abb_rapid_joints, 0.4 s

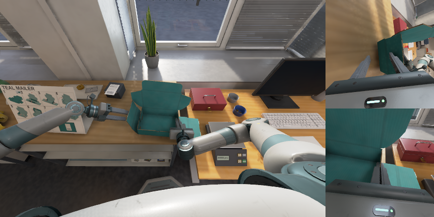R joints 42 38 -101 128 -27 -100 105, 513 -169 35, 89 -11 -45, -15 -99 -7, 2. L joints 50 57 -71 108 102 -41 28, 554 151 95, 14 -77 -62, -9 -63 77, 72. Torso joints 763. Base. Head -9 52. Camera 129 -10 681, 61 -9 -79, -15 -99 0
T_ROB_R: MoveAbsJ [41.8,37.5,-100.8,128.4,-27.1,-100.4,105.1], vmax, fine, tool0;
T_ROB_R: g_MoveTo 2.4;
T_ROB_L: MoveAbsJ [49.7,56.8,-70.9,107.9,102.4,-40.7,27.9], vmax, fine, tool0;
T_ROB_L: g_MoveTo 72.3;
Set_torso [762.8];
Set_base [0.0,0.0,0.0];
Set_head [-8.6,52.0];

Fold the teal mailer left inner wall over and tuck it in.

T_ROB_R: MoveAbsJ [42.3,36.4,-101.4,127.8,-25.9,-101.8,101.6], vmax, fine, tool0;
T_ROB_R: g_MoveTo 0.0;
T_ROB_L: MoveAbsJ [54.1,50.2,-77.1,113.6,76.3,-38.7,54.2], vmax, fine, tool0;
T_ROB_L: g_MoveTo 66.4;
Set_base [0.1,0.0,0.0];
